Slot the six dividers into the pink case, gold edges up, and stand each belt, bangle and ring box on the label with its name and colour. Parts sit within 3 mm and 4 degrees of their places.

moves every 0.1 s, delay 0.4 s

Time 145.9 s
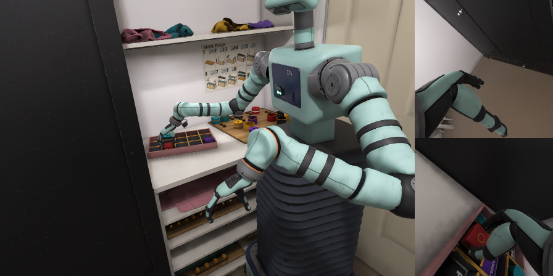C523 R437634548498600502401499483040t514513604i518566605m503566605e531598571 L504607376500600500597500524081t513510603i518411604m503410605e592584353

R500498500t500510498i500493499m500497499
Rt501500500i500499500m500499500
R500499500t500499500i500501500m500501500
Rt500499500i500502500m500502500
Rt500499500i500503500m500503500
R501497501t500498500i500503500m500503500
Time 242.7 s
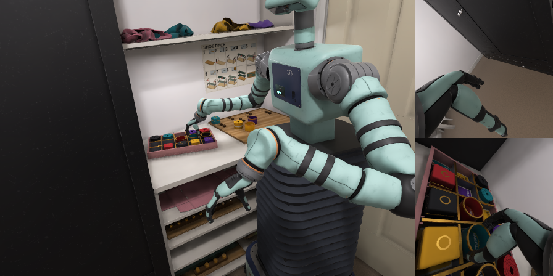C523 R469634571500600501418500558055t514505605i518573605m504572605e557595585 L504607376500600500597500524081t513510603i518411604m503410605e592584353

R501490501t499495500
R501488500m500503500
R501488500
R500492500
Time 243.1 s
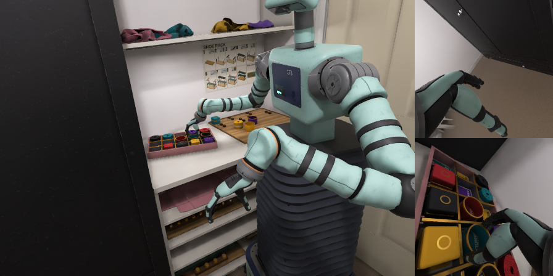C523 R469634571500600501418500558060t514503605i518576605m504576605e557595585 L504607376500600500597500524081t513510603i518411604m503410605e592584353

hold
hold
hold
R502498498500498500500t500505500i500495500m500495500
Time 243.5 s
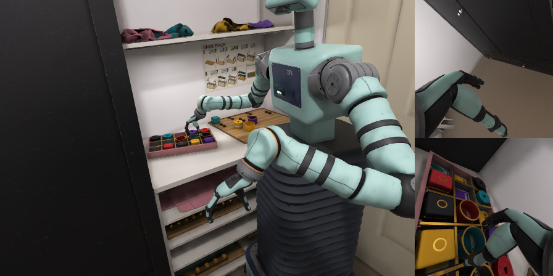C523 R469630571500600501418500558068t513498605i518579605m504579605e557594586 L504607376500600500597500524081t513510603i518411604m503410605e592584353

R502498497500494500500
R502498495500490500500i500495500m500495500
R502497493500487500500t500501500i500499500m500499500
R502497492499485501500t500507500i500495500m500498500
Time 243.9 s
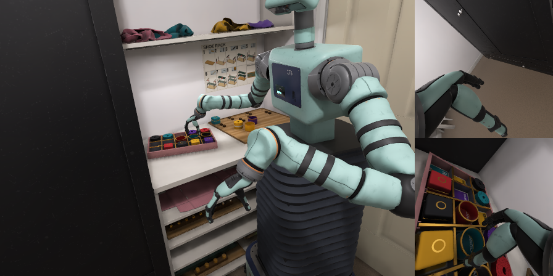C523 R469629570500600501417500556067t513499605i518578605m504579605e557594586 L504607376500600500597500524081t513510603i518411604m503410605e592584353

R502497492499484500500t500502500i500499500m500499500
R502497492500483500500t500507500i500495500m500497500
R502497491500483500500t500499500i500502500m500500499
R502497490500483500500m500501500
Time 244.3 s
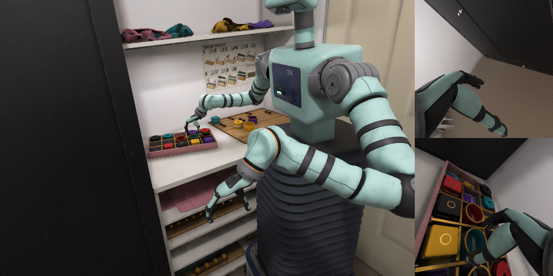C523 R469629568500600501408500540058t513504605i518574605m504574605e559590589 L504607376500600500597500524081t513510603i518411604m503410605e592584353

R502498490499483500500m500501500
R502498490499483500500
R503498490499483500500
R503499489500484500500
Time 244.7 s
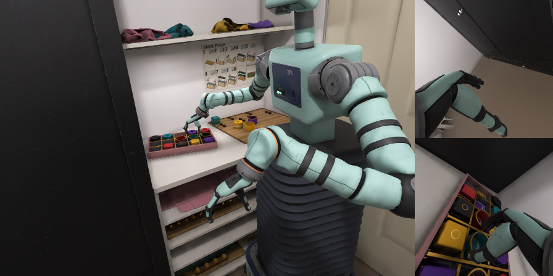C523 R470628563500600501401500515053t513507605i518572605m504573605e559585594 L504607376500600500597500524081t513510603i518411604m503410605e592584353

R502500489500485500500
R502502489499488500500
R502502490499492500500
R502501494
